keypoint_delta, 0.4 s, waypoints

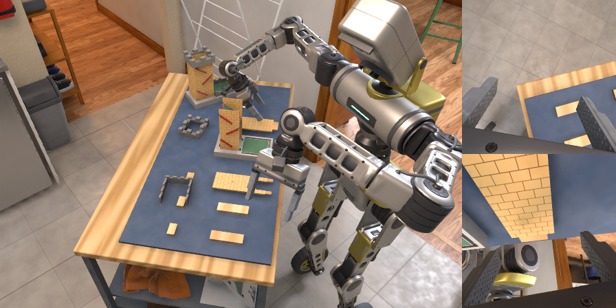R 109 920 1208, 58 80 -14, 13 8 99, 95. L 84 708 569, -27 89 -37, -81 0 59, 95. Base. Camera 1001, 0 69 72, 100 0 0

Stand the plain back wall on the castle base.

R493514482523486504534467503 L500500500 B500500500
